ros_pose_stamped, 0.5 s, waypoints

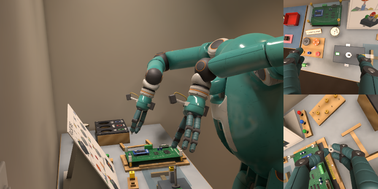R 444 -175 105, 43 6 -90, -35 -91 -23, 5, tips 0 -12 145, 12 11 146, -12 9 146. L 382 422 202, 43 23 -87, 6 -97 -23, 126, tips 0 75 145, 12 -74 147, -12 -74 147. Base. Camera 673 1689 600, -14 -97 -18, -99 16 -7
right_pose: {position: {x: 0.4440, y: -0.1749, z: 0.1053}, orientation: {x: -0.954, y: 0.200, z: -0.209, w: 0.078}}
right_gripper: {position: 0.0048}
right_thumb: {thumb_x: 0.0000, thumb_y: -0.0118, thumb_z: 0.1447}
right_index: {index_x: 0.0115, index_y: 0.0111, index_z: 0.1464}
right_middle: {middle_x: -0.0115, middle_y: 0.0091, middle_z: 0.1457}
left_pose: {position: {x: 0.3817, y: 0.4216, z: 0.2016}, orientation: {x: -0.968, y: -0.003, z: -0.221, w: 0.119}}
left_gripper: {position: 0.1261}
left_thumb: {thumb_x: 0.0000, thumb_y: 0.0751, thumb_z: 0.1454}
left_index: {index_x: 0.0115, index_y: -0.0741, index_z: 0.1465}
left_middle: {middle_x: -0.0115, middle_y: -0.0741, middle_z: 0.1465}
base: {forward: 0.0000, left: 0.0000, turn_left: 0.000}

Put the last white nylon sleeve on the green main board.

right_pose: {position: {x: 0.3144, y: -0.1148, z: 0.1045}, orientation: {x: -0.999, y: -0.034, z: -0.030, w: -0.026}}
right_gripper: {position: 0.0018}
right_thumb: {thumb_x: 0.0000, thumb_y: -0.0107, thumb_z: 0.1441}
right_index: {index_x: 0.0115, index_y: 0.0089, index_z: 0.1456}
right_middle: {middle_x: -0.0115, middle_y: 0.0094, middle_z: 0.1456}
left_pose: {position: {x: 0.3819, y: 0.4218, z: 0.2015}, orientation: {x: -0.968, y: -0.003, z: -0.221, w: 0.119}}
base: {forward: 0.0002, left: 0.0000, turn_left: 0.000}
